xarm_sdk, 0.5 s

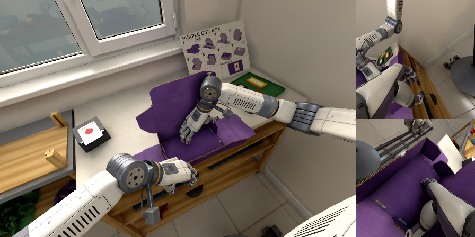R 535 -65 880, 12 -35 -93, -7 93 -36, 96, tips 15 -36 106, 21 130 107, 4 131 108, -13 131 104, -31 125 83. L 351 126 919, 1 -4 -100, 1 100 -4, 38, tips 16 -23 124, 21 -75 125, 4 -76 125, -12 -76 122, -27 -78 109. Base. Camera 157 179 1440, 65 -24 -72, -43 -90 -9
right.set_servo_cartesian([534.6, -64.8, 879.5, -159.0, 4.9, -174.1])
right.set_gripper_position(850)
right.move_thumb(15.3, -36.5, 106.1)
right.move_index(21.3, 129.9, 106.8)
right.move_middle(3.9, 130.8, 107.5)
right.move_ring(-12.7, 130.6, 104.2)
right.move_little(-30.7, 125.0, 83.3)
left.set_servo_cartesian([350.9, 126.5, 919.0, -177.9, 0.4, 179.3])
left.set_gripper_position(333)
left.move_thumb(15.5, -23.0, 123.5)
left.move_index(20.9, -74.8, 125.0)
left.move_middle(4.2, -76.2, 124.8)
left.move_ring(-12.3, -75.8, 121.8)
left.move_little(-27.5, -77.9, 109.4)
base.move(0.0, 0.0, 0.0)

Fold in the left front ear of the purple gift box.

right.set_servo_cartesian([534.6, -67.4, 865.1, -156.6, 3.5, -173.1])
right.move_thumb(13.9, -32.5, 109.0)
right.move_index(21.6, 130.3, 106.4)
right.move_middle(8.0, 132.5, 109.5)
right.move_ring(-12.2, 131.3, 104.4)
right.move_little(-30.4, 125.1, 83.2)
left.set_servo_cartesian([377.7, 148.7, 892.4, -176.4, 0.1, 179.1])
left.set_gripper_position(351)
left.move_thumb(14.6, -19.6, 124.3)
left.move_index(20.9, -74.4, 124.9)
left.move_middle(4.2, -74.2, 124.8)
left.move_ring(-12.3, -74.6, 121.8)
left.move_little(-27.5, -76.6, 109.4)
base.move(-0.1, -0.1, 0.0)
